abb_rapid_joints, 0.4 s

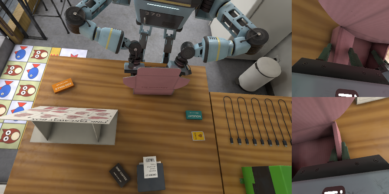R joints 118 32 -109 121 38 -72 93, 517 -91 32, 61 10 -79, 18 -98 1, 9. L joints 125 42 -108 127 -122 63 -72, 475 113 60, 40 -21 -89, 16 -94 30, 54. Torso joints 359. Base. Camera 984 -17 889, -42 1 -91, -15 99 8
T_ROB_R: MoveAbsJ [118.1,32.2,-109.2,121.2,37.6,-72.3,92.9], vmax, fine, tool0;
T_ROB_R: g_MoveTo 9.1;
T_ROB_L: MoveAbsJ [124.8,41.6,-107.7,127.0,-121.9,63.5,-72.4], vmax, fine, tool0;
T_ROB_L: g_MoveTo 53.9;
Set_torso [359.0];
Set_base [0.0,0.0,0.0];

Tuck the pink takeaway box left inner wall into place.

T_ROB_R: MoveAbsJ [117.7,32.0,-109.5,121.5,35.8,-72.3,93.6], vmax, fine, tool0;
T_ROB_R: g_MoveTo 4.8;
T_ROB_L: MoveAbsJ [125.6,32.2,-112.8,125.2,-125.5,76.6,-68.4], vmax, fine, tool0;
T_ROB_L: g_MoveTo 28.8;
Set_torso [357.0];
Set_base [0.1,-0.1,0.0];
